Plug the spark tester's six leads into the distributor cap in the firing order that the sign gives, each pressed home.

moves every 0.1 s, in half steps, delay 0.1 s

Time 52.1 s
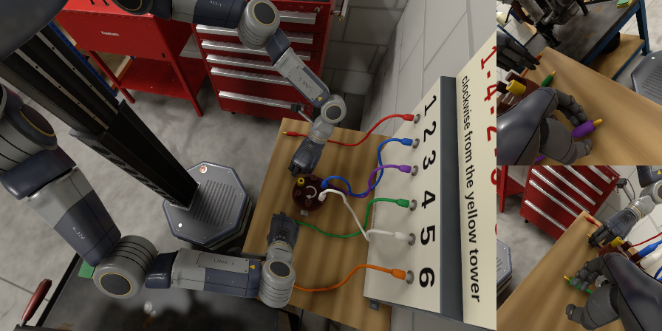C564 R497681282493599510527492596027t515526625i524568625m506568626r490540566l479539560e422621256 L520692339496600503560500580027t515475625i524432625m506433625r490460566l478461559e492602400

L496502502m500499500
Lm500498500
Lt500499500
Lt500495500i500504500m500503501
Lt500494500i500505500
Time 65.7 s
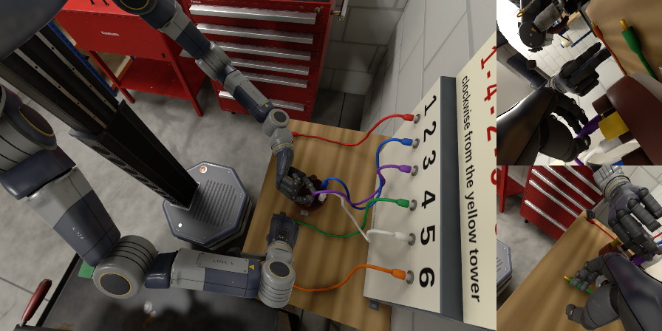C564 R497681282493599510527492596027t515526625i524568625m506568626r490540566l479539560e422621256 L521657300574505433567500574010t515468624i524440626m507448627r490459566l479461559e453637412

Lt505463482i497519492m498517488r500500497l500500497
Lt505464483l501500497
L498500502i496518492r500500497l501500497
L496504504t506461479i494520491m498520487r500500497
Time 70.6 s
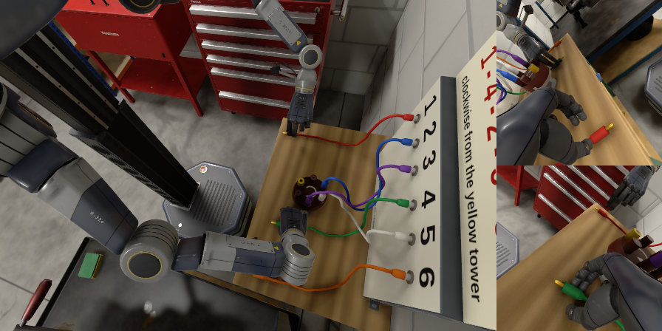C564 R504692287491600502516499599027t515526625i524568625m506568626r490540566l479539560e435617263 L518683372498600499527502596028t515474624i524432625m507432625r490460566l479461559e484589443

hold
hold
L498498500500500500500
hold
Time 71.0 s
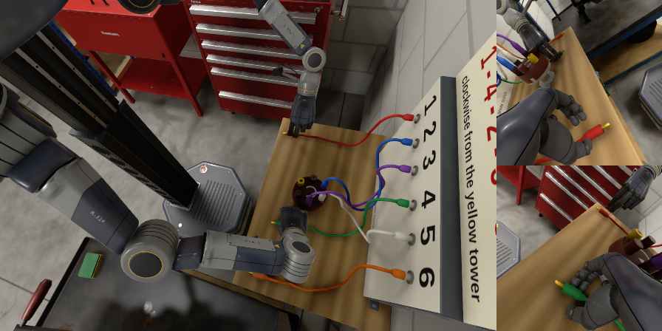C564 R504692288491600501515500599027t515526625i524568625m506568626r490540566l479539560e436617263 L518684373491600502522500598028t515474624i524432625m507432625r490460566l479461559e486590440

hold
R496498506500500498500
R493500509
L496498500
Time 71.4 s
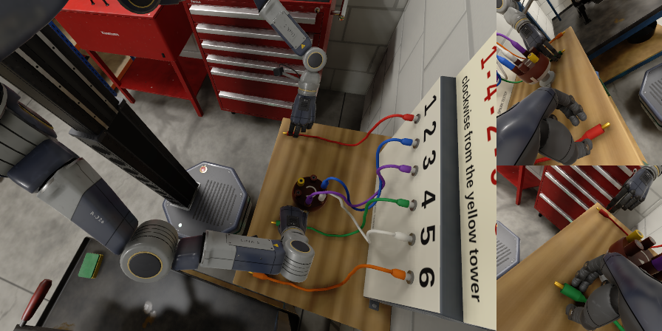C564 R503692289491600501515500599027t515526625i524568625m506568626r490540566l479539560e435617263 L519684373491600502522500598028t515474624i524432625m507432625r490460566l479461559e486590439

R496502502
hold
Rt500506500i500495500m500495500
hold
Rt500506500i500495500m500495500
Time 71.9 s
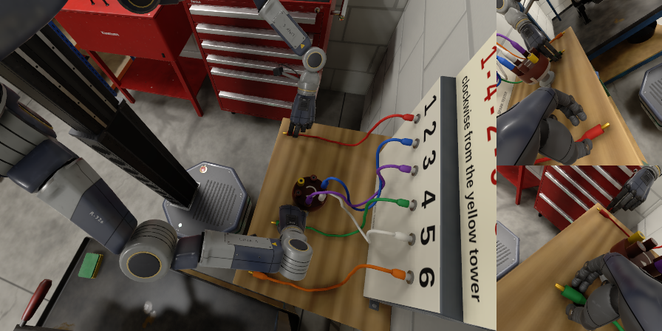C564 R503692289492600502515500599023t515528625i524566626m506566625r490540566l479539560e435618263 L518684373491600502522500598028t515474624i524432625m507432625r490460566l479461559e486590440

Rt500505500i500494500m500495500
Rt499505500i500495500m500495500
Rt499500500i500499500m500495500
Rt501512496i499495498m500496498r500500499l500500499
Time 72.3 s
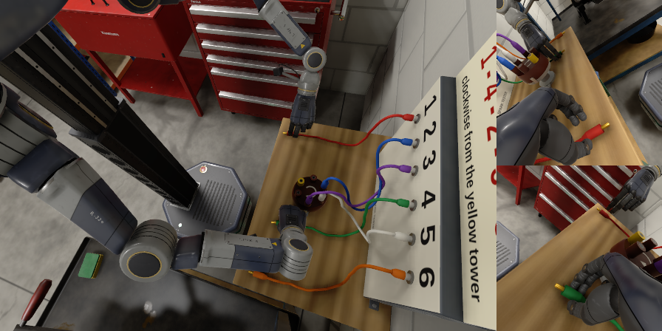C564 R503692289492600502515500599014t515532625i524561626m506561625r490540566l479539560e435618263 L518684373491600502522500598028t515474624i524432625m507432625r490460566l479461559e486590440

Rt502524491i498490496m499492496r500500497l500500497
Rt504533485i498485494m499488493
Rt504530486m499487493r500500497
Rt504530486i497484494m500486493r500500497l501501498
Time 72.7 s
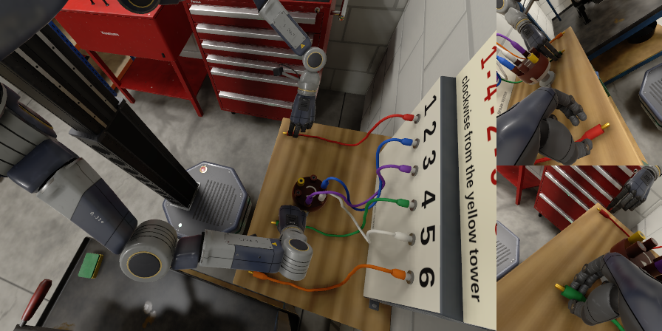C564 R503692289492600502515500599011t515534624i524560625m506560625r490540564l479539557e435618263 L518684373491600502522500598028t515474624i524432625m507432625r490460566l479461559e486590440

Rl501501498
Rr500500497l501501498
Rr500500497l500500498
hold
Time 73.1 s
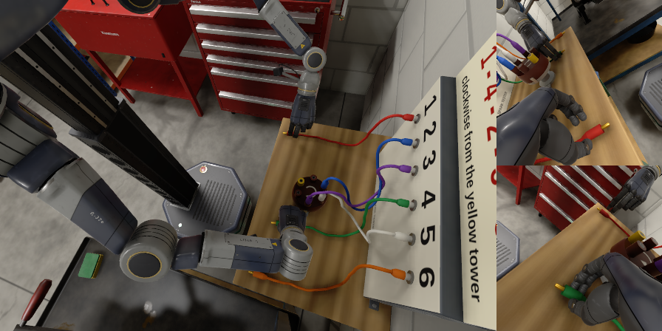C564 R503692289491600501515500599011t515535624i523560625m507560624r490540561l479540555e435618263 L518684373491600502522500598028t515474624i524432625m507432625r490460566l479461559e486590440

R496488500502502498500r500501497l500500498
R494468496506504497500
R493446493517508491500
R492426495527514486500r499501498l500501499
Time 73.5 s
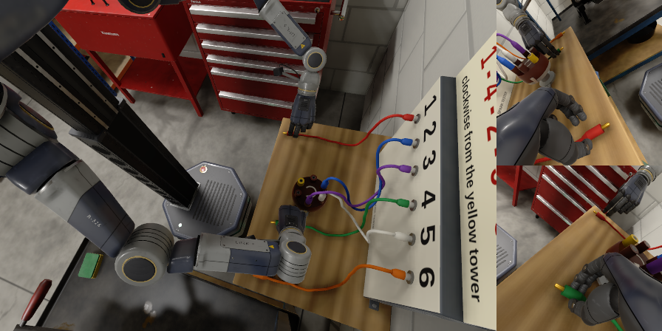C564 R503688289493600505517496598011t515535624i523560625m507561625r490541558l479540553e432618261 L518684373491600502522500598028t515474624i524432625m507432625r490460566l479461559e486590440

R490420495532518481500
R490426495534522477500
R492432497534522473500t504529487r500502499l500501499
R494434499533520469500
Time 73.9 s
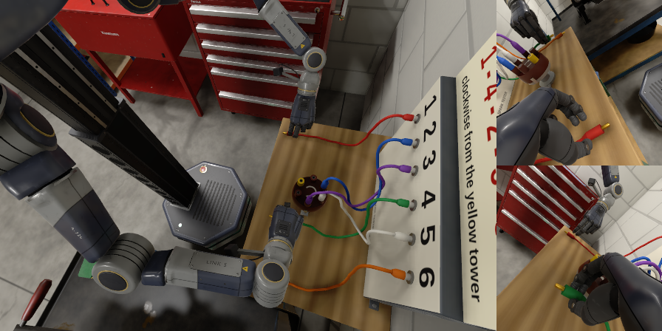C564 R502672288511595529528469591011t515535624i523560625m507561625r490542556l478541552e419624258 L518684373491600502522500598028t515474624i524432625m507432625r490460566l479461559e486590440

R496436500529514464500
R498438500525510460500
R502442500520506456500
R504446502514502453500
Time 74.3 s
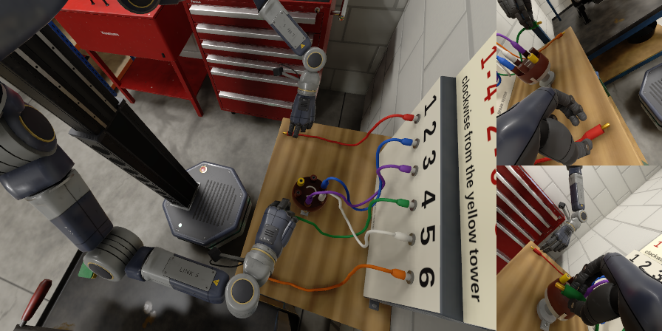C564 R503657289540580545525443579011t516535624i523560625m507560625r490543556l478542551e407631263 L518684373491600502522500598028t515474624i524432625m507432625r490460566l479461559e486590440

R507450507510498451500
R515454511506498450500
R521460518500498450500
R526466526492496449500
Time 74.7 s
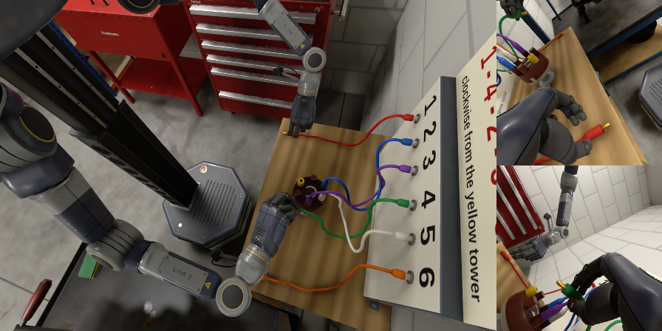C564 R508645291568554550497434575011t518534624i523561626m507559624r490543556l478542551e405635269 L518684373491600502522500598028t515474624i524432625m507432625r490460566l479461559e486590439

R531474535486498451500
R533484539482502454500t500530486m498489495
R530492543478506456500
R528498549474510458500
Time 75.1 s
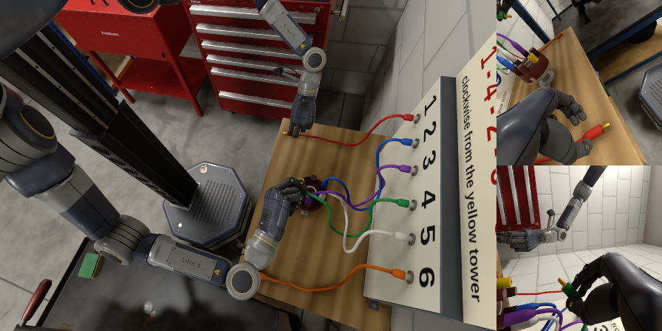C564 R515640298582536545479446582010t519534624i523561626m506557624r490543556l478542551e407635271 L518684373491600502522500598028t515474624i524432625m507432625r490460566l479461559e486590439

R524502550471514461500t498530487i498482493m500491496
R520506550469516463500t500523489m500493496
R516516550467520465500t502515493m500495498
R512528547469522469500t498489505i501501501m501504504r500497510l501497509
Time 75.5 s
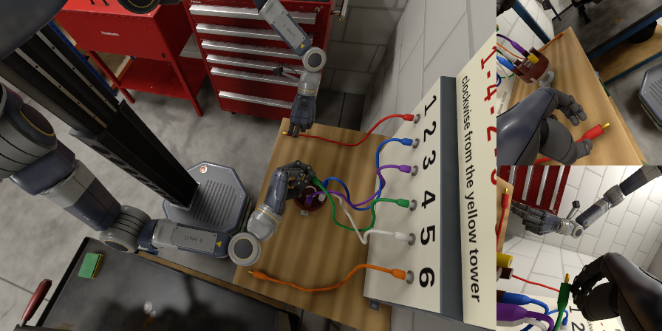C564 R522641310595516526478477595000t517549619i523556624m505550621r490543556l478542551e405639280 L518684373491600502522500598028t515474624i524432625m507432625r490460566l479461559e486590440

R506520529479514482500t498492505i501499501m501503505
Rt498494504i501498501m501502504r500498509
R498500498t499499502i500496500m500498501
Ri500495500m500497500
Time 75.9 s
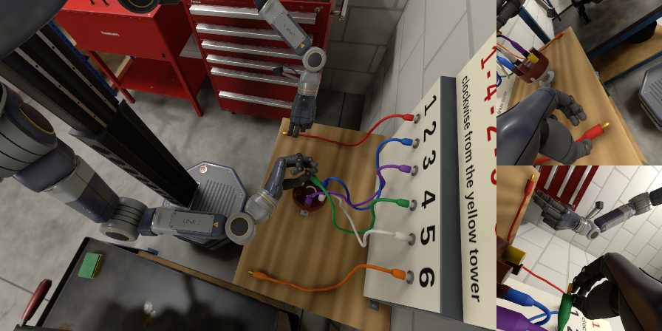C564 R523644313598510519482487598000t515542624i524555625m506553625r490540566l479539560e402640284 L518684373491600502522500598028t515474624i524432625m507432625r490460566l479461559e486590439

Rt501507498i499496499m500495498r500500499l500500499
Rt502515494i498493497m499492496r500500497l500500497
Rt501507498i499498499m500496498l501500497
Rt500503499i500499500m500498499r500500497
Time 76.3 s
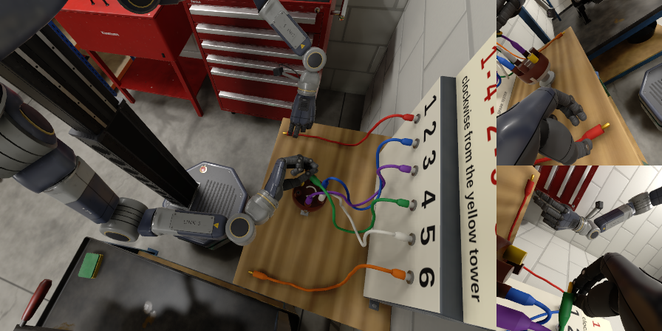C564 R523644313598511519482487598000t515544624i523552625m506551625r490540564l479539558e403640283 L518684373491600502522500598028t515474624i524432625m507432625r490460566l479461559e486590439

Rm500498499r500500497l501501498
R498496500l500500498
R498492500r500501498l500501498
R498490500
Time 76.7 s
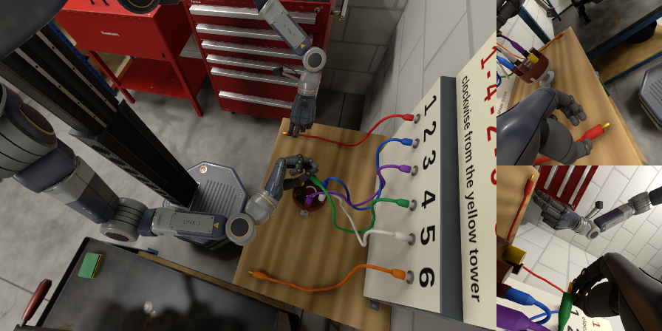C564 R523643313598511519482487597000t515543624i524552626m506551625r490540561l479540555e403640283 L518684373491600502522500598028t515474624i524432625m507432625r490460566l479461559e486590439

R496488500
R496486500
R498486500
R498486500
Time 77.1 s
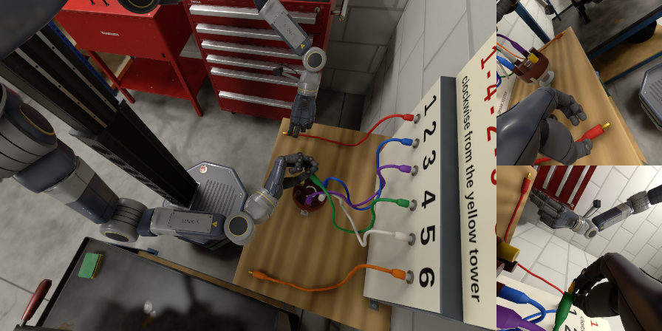C564 R523641313598511519482487598000t515543624i524552626m506551625r490541560l479540555e402640283 L518684373491600502522500598028t515474624i524432625m507432625r490460566l479461559e486590439

R498486500
R498486500t501512496i498495498m499494497
R498488500t502520491i497491495m499490494r500501499l500500499
R496492500t503527487i497487494m499487492r500501498l500501498
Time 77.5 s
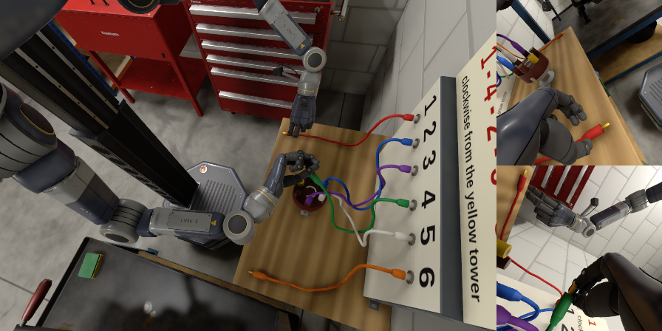C564 R523638313598511519482487598000t515544624i523552625m506551625r490541560l479540555e403640283 L518684373491600502522500598028t515474624i524432625m507432625r490460566l479461559e486590439

Rt504528485i497486493m499486492r500501497
Rl500501498
Rt503524487i495488494r500501498
Ri494490495l500500499
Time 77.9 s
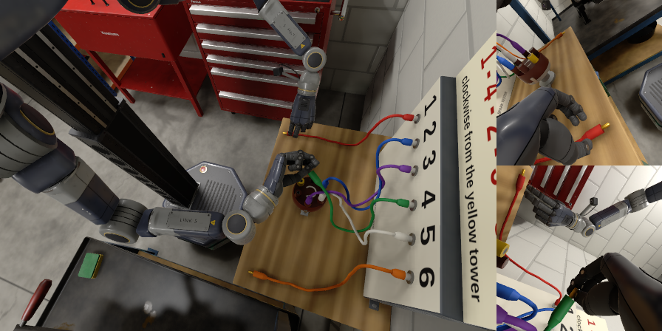C564 R523638313598511519482487598000t516550622i526549624m506548623r490542557l478542552e403640283 L518684373491600502522500598028t515474624i524432625m507432625r490460566l479461559e486590439

R498498500t501514492i496494497m499493496r499501498l500501498
R498494500t500505497i498497499m499497499r499501498
R498490500t499496500i500500501m500501501r499501498l500501498
R498488500t499495501i500501501m501502502r500501500l500499500
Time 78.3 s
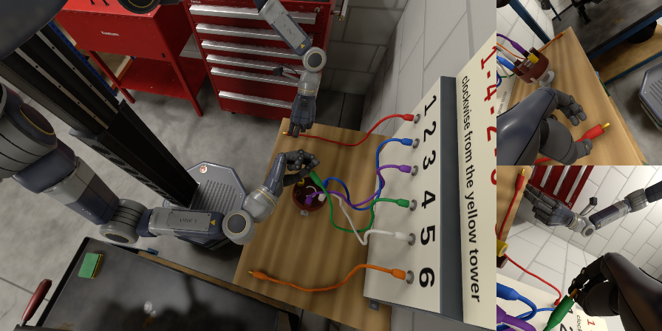C564 R523637313598511519482487597000t515549622i525552625m504548624r490543555l478543550e403640282 L518684373491600502522500598028t515474624i524432625m507432625r490460566l479461559e486590439

R496488500r500499502l501499502
R496488500r500498504l501498503
R498486500t499497500m500502501l501499503
R498484500r500499503l501499503
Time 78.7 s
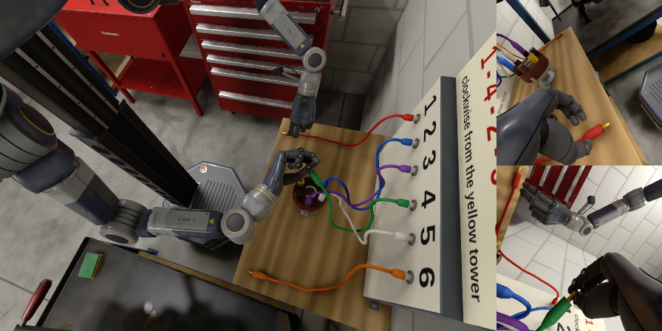C564 R523635313598511519482487598000t515547622i525553626m505548625r490542558l478541552e403640282 L518684373491600502522500598028t515474624i524432625m507432625r490460566l479461559e486590439

R498484500
R498484498
R496484500i501500500
R496482500
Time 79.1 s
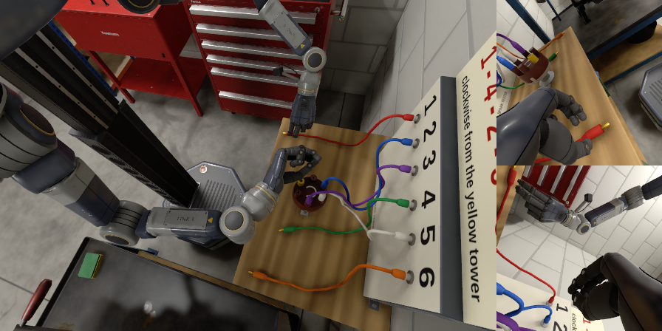C564 R523631313598511519482487598000t516546621i525553626m505548625r490541560l479540554e404640281 L518684373491600502522500598028t515474624i524432625m507432625r490460566l479461559e486590439

R498482500m499503501
R498482500i499500500
R496484500
Rm500502501
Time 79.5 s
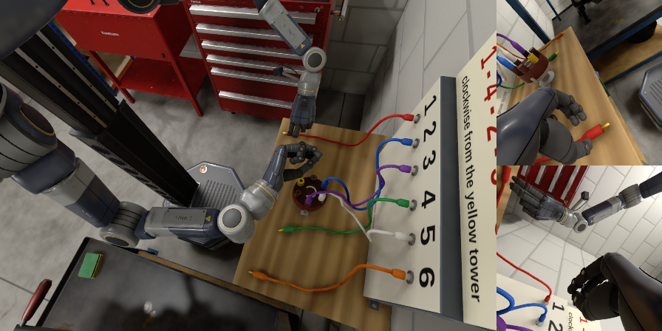C564 R523628313598511519482487597000t515546621i525553626m504549625r490541560l479540555e404639280 L518684373491600502522500598028t515474624i524432625m507432625r490460566l479461559e486590439

Ri500499500
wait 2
Ri499499499
hold
Ri499499499
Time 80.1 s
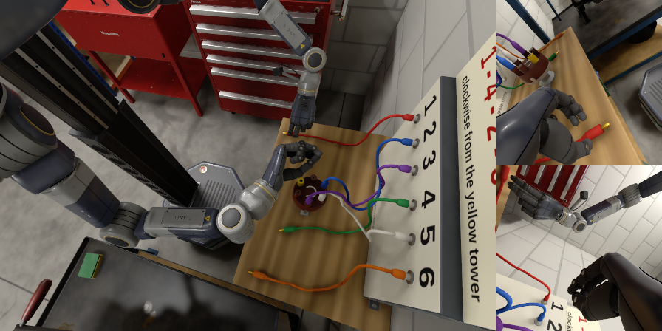C564 R523627313598511519482487598000t515546621i525553626m504550625r490541560l479540555e404639280 L518684373491600502522500598028t515474624i524432625m507432625r490460566l479461559e486590439

hold
Rm501500500
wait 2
R496498498
R496496498e504508494 L498496500e502502500
Rm499500500e507516491 Le502506504
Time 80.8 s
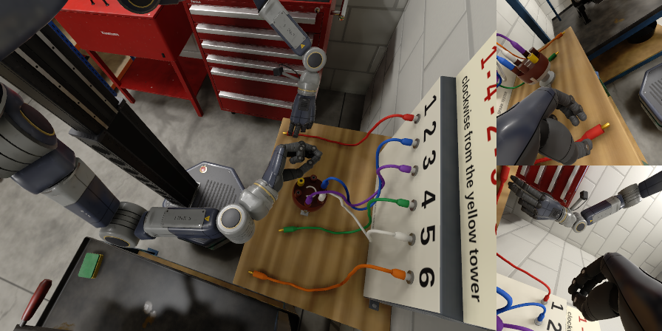C564 R523627313598511519482487597000t515546621i525553625m505550625r490541560l479540555e404639280 L518684373491600502522500598028t515474624i524432625m507432625r490460566l479461559e486590439

Re509524489 Le501510506
Re511526487 Le501510508
R498498500i499498499e511528487 Le501510508
R498498500e511528487 L498498500e501512506
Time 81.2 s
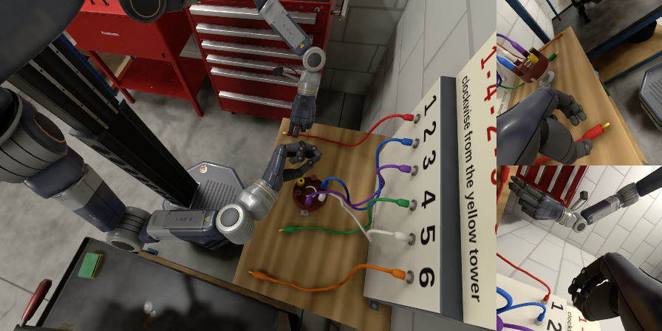C564 R523627313598511519482487597000t515546621i524553625m504550625r490541560l479540555e405644278 L518684373491600502522500598028t515474624i524432625m507432625r490460566l479461559e486591441

Ri499498500e511524487 Le502512504
Rm501500500e509518491 L498500500e502510502
R498500500
hold
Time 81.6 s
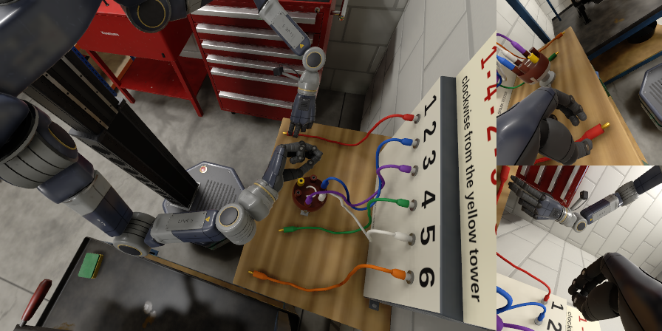C564 R523627313598511519482487598000t515545621i524552626m504550625r490541560l479540555e407649276 L518684373491600502522500598028t515474624i524432625m507432625r490460566l479461559e486593443

hold
R496500500
hold
hold
R484494497497500514500t499498501i500499499m499501500r500500501
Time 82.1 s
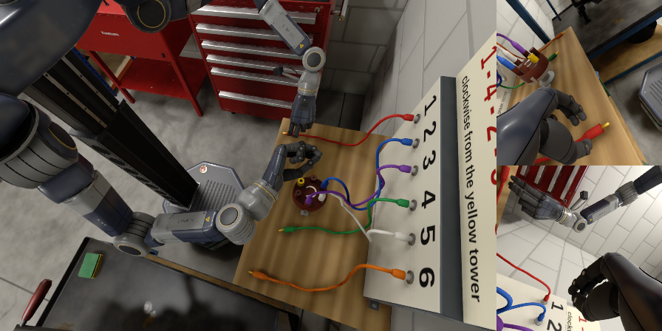C564 R523627313598511519482487597000t515545621i524552626m505550625r490541560l479540555e407650276 L518684373491600502522500598028t515474624i524432625m507432625r490460566l479461559e486593443

R471494491496500528500t499491502i501505500m500508501r500500502l500500502
R458514474492502542500t499483502i502513500m500516501r500500503l500499504
R453540460492502549500t499480501i500514500m499517501r500501503l500499504
R460562450491502553500t500487500i499511500m501512500r500500502
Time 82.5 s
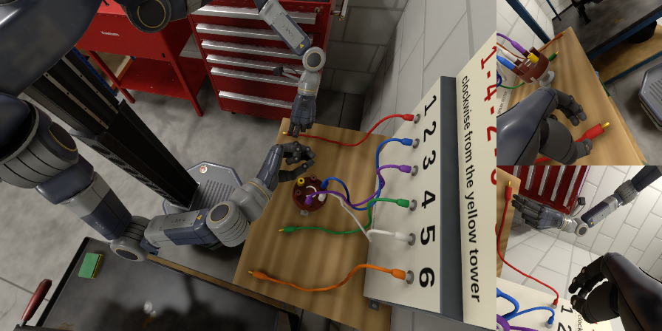C564 R517629311594530518485487598004t514538623i525557626m505557626r490541562l478540556e407648272 L518684373491600502522500598028t515474624i524432625m507432625r490460566l479461559e486593443

R474576450491502555500t500494500m501505500r500500502 L498498498
R484584450491502555500l501500501
R490588453491502555500t501500501r500499501
R494588457491502553500
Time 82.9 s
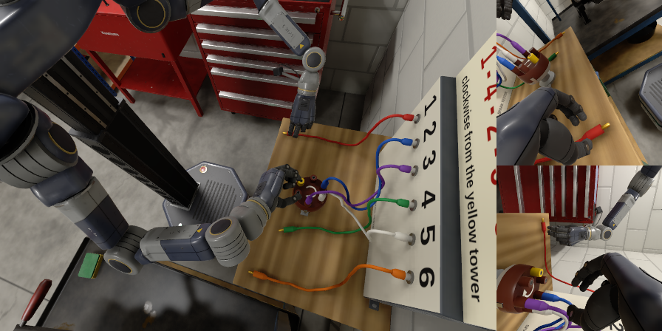C564 R510646300574566513492489599028t514525623i524567626m505569626r490542565l479539559e408644265 L518684373491600502522500598028t515474624i524432625m507432625r490460566l479461559e486593443

R498588458491502553500t501501501m501499499r500499501
R499590460491500553500
R501588464491500553500
R504578472491502553500
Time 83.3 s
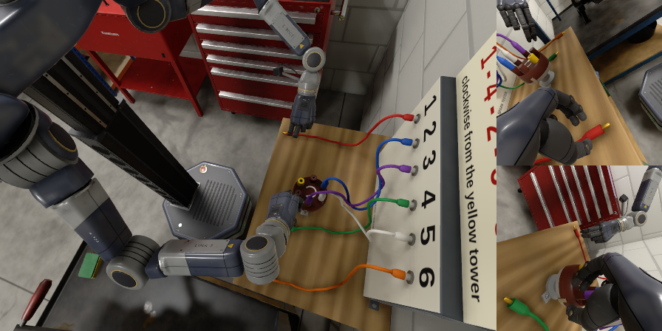C564 R509667290541591508496493600027t515525624i524568626m506568625r490541566l479539560e418637258 L518684373491600502522500598028t515474624i524432625m507432625r490460566l479461559e486593443

R506564480492502551500
R505544490492502544500
R502526496493502534500
R500510498494500520500
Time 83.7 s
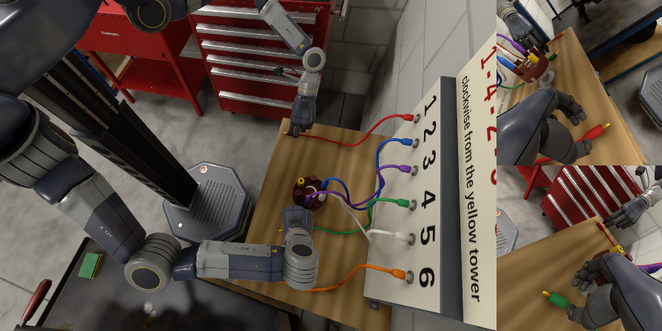C564 R509683285501600501499499600027t515526624i524568626m506568625r490540566l479539560e438625260 L518684373491600502522500598028t515474624i524432625m507432625r490460566l479461559e486593443

R498500500497500506500
R496498500
hold
R498500498
